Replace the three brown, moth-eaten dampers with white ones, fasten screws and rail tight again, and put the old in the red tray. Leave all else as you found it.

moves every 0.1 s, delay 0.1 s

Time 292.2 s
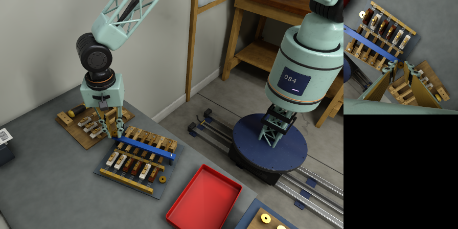C546 R446674394500600500401500486023e530518434

R500500500500461500500
R500500500500460500500
R500500500500460500500
R500500500500460500500
R500500500500461500500
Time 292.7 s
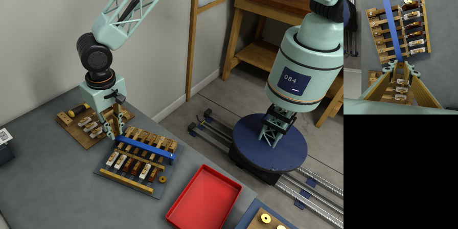C546 R446674395500600500439500421023e530518434

R500500500500461500500
R500499500500460500500
R500498500500460500500
R500498500500471500500
R500499500500488500500
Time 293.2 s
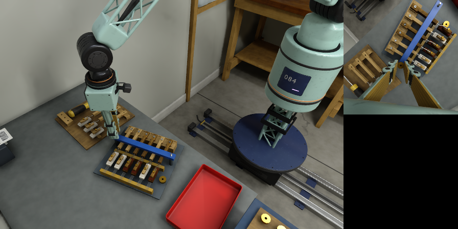C546 R446674394500600500511500401023e531517434

hold
hold
R500492500
R499485498500501500500
R496482490500508500500
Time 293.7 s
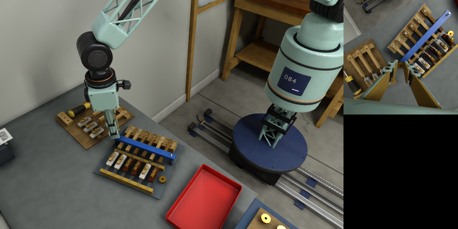C546 R446673395500600500521500402023e531516435

R491488479500517499500
R486500465500525499500
R482513457500530500500
R486529468500529501500
R493538484499525502500
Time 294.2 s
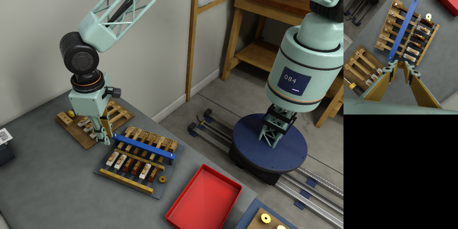C546 R440669381502600501485501401023e530526427

R497536495498515503500
R499530499
R500523501499501501500
R501520501
R500511501
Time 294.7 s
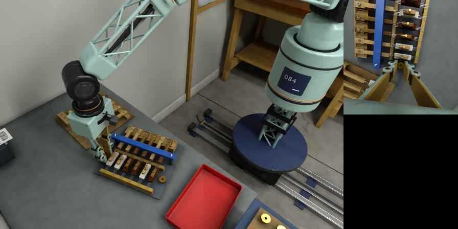C546 R438686376500600500462500407023e526539423

R500503500
hold
hold
R500500500500500500512
hold
hold
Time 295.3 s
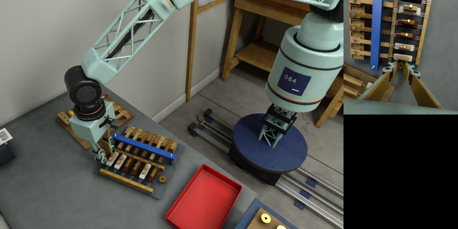C546 R438689376500600500462500407023e526540423

hold
hold
hold
R500492500
R500483500
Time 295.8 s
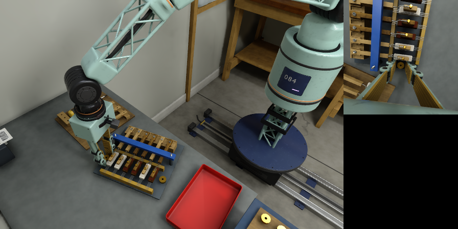C546 R438689376500600500462500407035e526540423

R500474500
R501471501
R508466502
R516463503500500499504
R534474506
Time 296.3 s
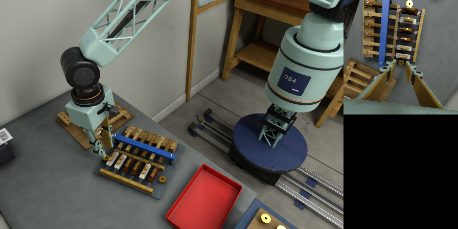C546 R440675377499600500462499407035e529529425

R548490509501500499506
R555497511
R554499510
R545504509
R532509506
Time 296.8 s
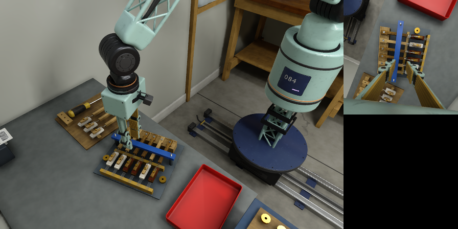C546 R467668382498600499462498407041e542505427

R517514503
R506514501
R500509500
hold
hold
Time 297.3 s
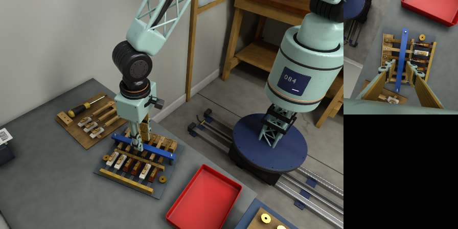C546 R473673384500600500462500407041e544504426

hold
hold
hold
R501505500500499500495
R501509499
R500511499
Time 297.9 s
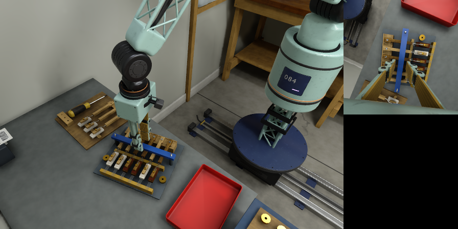C546 R473674384500600500463500407040e543504425

R500509500
hold
R500501500
hold
hold
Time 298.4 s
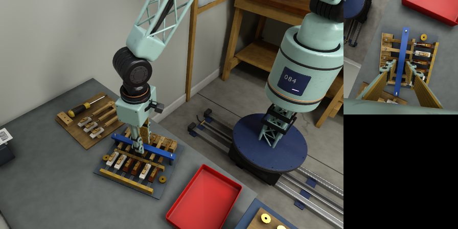C546 R473678383500600500463500407036e542507425

R500500500500500500474
hold
hold
hold
hold
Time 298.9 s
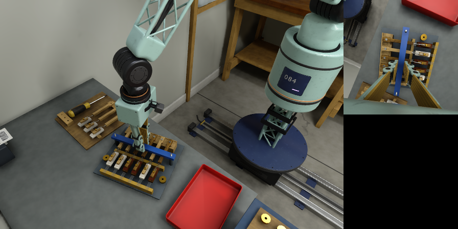C546 R473678383500600500463500407021e542507425

hold
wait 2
R500492500
R500485500
R501480500
R499481497
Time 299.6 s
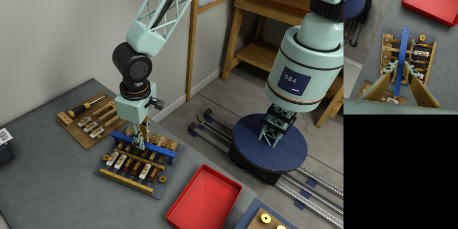C546 R473673383500600500463500407021e543505425

R493484483
R486489468
R481497455
R478500448
R476501444
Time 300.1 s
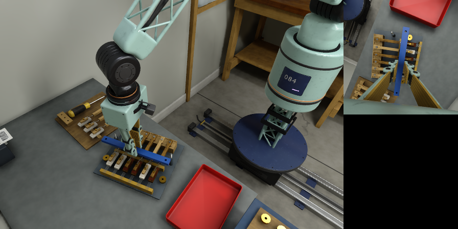C546 R467667368501600501463502407021e544508420

R477503445
R479512448
R481524456
R488535473
R495539489
